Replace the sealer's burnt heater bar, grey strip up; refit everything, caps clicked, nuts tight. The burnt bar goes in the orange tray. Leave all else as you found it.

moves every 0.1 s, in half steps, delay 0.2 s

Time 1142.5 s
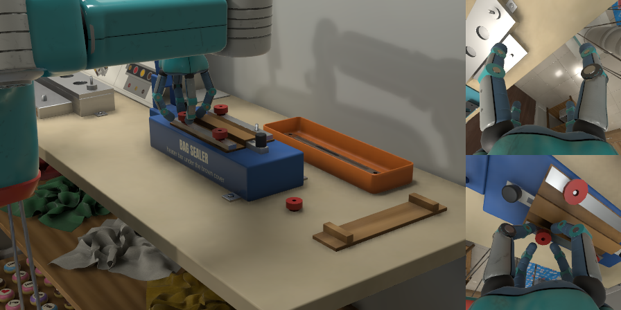C521 R474605568500600500561500421037t500475623i525500623m500525623r475500623e497550500 L390579620500600500563500422126t500573623i573500623m500427623r427500623e320532636

R499496499500380500500
R499496499501380501500
R499498499501378501500
R500498500503380500500
R500496500503380500500
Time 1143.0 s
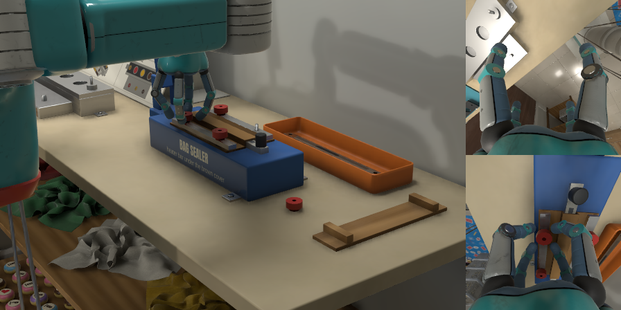C521 R474605568500600500600500509037t500475623i525500623m500525623r475500623e496550500 L390579620500600500563500422126t500573623i573500623m500427623r427500623e320532636

R499496499500378500500
R499496499500378500500
R499496499501378501500t500504500i497500501m500495500r504500500
R500496497503380500500i496500501m500494500r505500500
R499498499503388500500t500505500r505500500
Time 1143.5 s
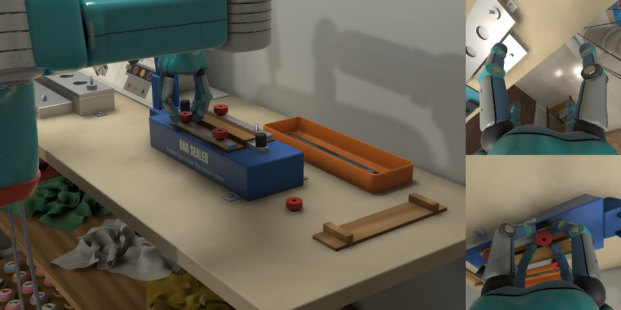C521 R474605568500600500526500597033t500477623i524500623m500523624r476500623e497549500 L390579620500600500563500422126t500573623i573500623m500427623r427500623e320532636

R500498500500428500500t500505500i494500500m500494500r505500500
R500498500500474500500t500504500i494500500m500494500r505500500
Rt500504500i494500499m500494499r505500500
Rt500505500i494500499m500499499r506500499
R499498499499508499500t500502499i495500498m500494497r505500498
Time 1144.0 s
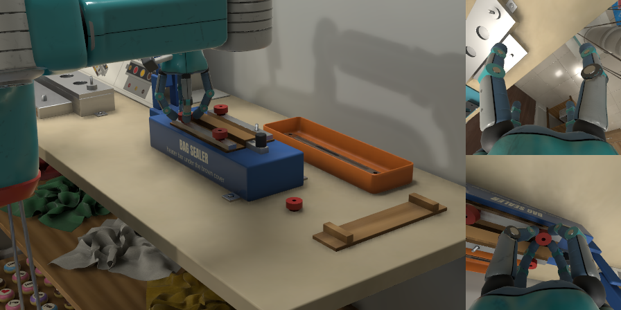C521 R474605568500600500483499598023t500482623i518500624m500518624r482500624e497549499 L390579620500600500563500422126t500573623i573500623m500427623r427500623e320532636

R499498499499550499500t500505497i490500495m500488494r509500495
R499498499500594500500t500508495i485500492m500483492r514500492
R500498497500616500500i486500493
R500496497500620500500m500485493
R500496497497622500500r513500494
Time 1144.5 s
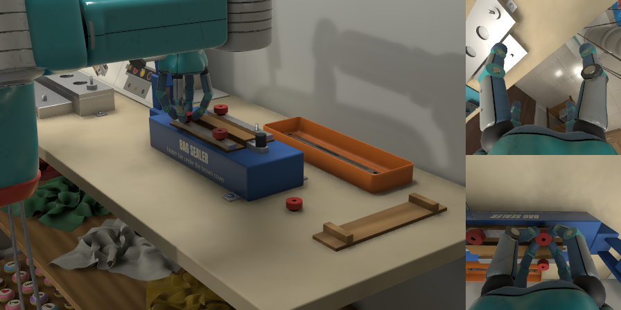C521 R474605568500600500539500592020t500483622i517500623m500517623r483500623e497549500 L390579620500600500563500422126t500573623i573500623m500427623r427500623e320532636

R500496497497622500500
R500496497499622499500r512500494
R500496497499622499500e500506500
R500496497500620500500
R500496497500620500500
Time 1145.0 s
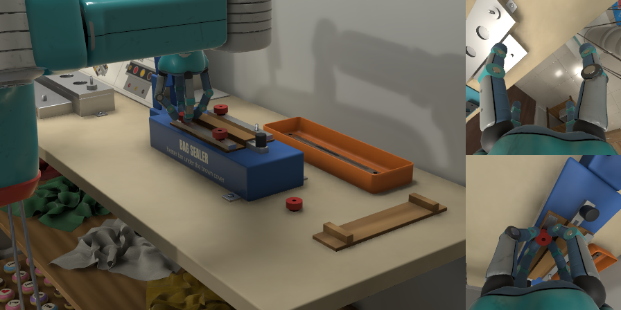C521 R474605568500600500600500506020t500483622i517500623m500517623r483500623e496550500 L390579620500600500563500422126t500573623i573500623m500427623r427500623e320532636

R500496497499620499500
R499496499497620500500
R500496497499620501500
R498496496500622500500
R497496497499622499500
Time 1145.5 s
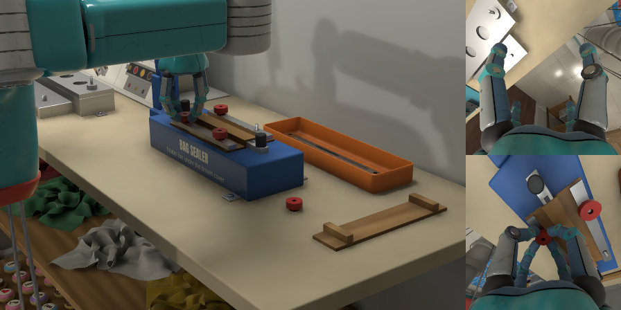C521 R474605568499600500550500413020t500483623i517500623m500517623r483500623e497550500 L390579620500600500563500422126t500573623i573500623m500427623r427500623e320532636

R499496499497622500500e497512503
R500496497497622500500
R500496497499620499500
R499496499499622499500
R499496499500622500500
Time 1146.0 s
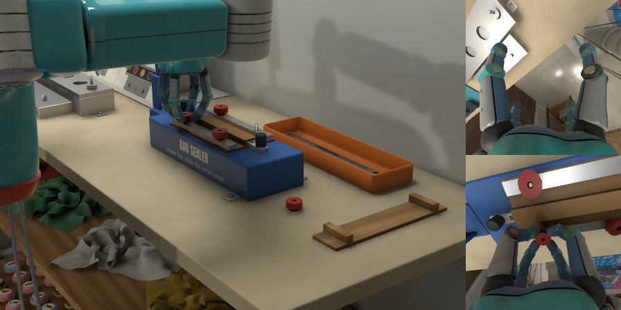C521 R474605568500600500444499417020t500483623i516500623m500517623r483500623e496552500 L390579620500600500563500422126t500573623i573500623m500427623r427500623e320532636

R499496499500622500500
R499496499499620499500
R499496499497622500500
R500496497500622500500
R500496497500622500500
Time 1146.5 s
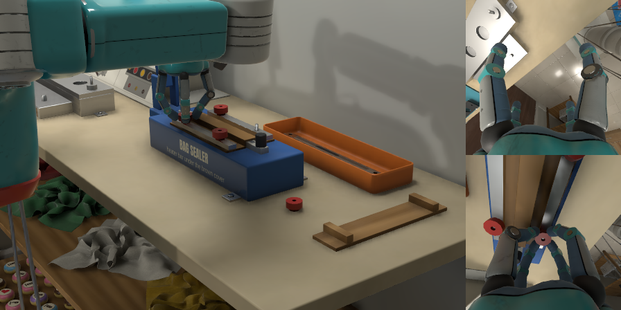C521 R474605568500600500403500525020t500483622i516500623m500517623r483500623e496553500 L390579620500600500563500422126t500573623i573500623m500427623r427500623e320532636

R500496497499614499500t500506497i490500495m500490495r510500495
R499496499497570500500t500502500i497500499m500496499r504500499
R499496499500516500500t500499500i501500500m500501500r499500500
R500496497501454501500t500498500i502500500m500502500r498500500
R500498497501408501500t500496500i503500500m500503500r497500500
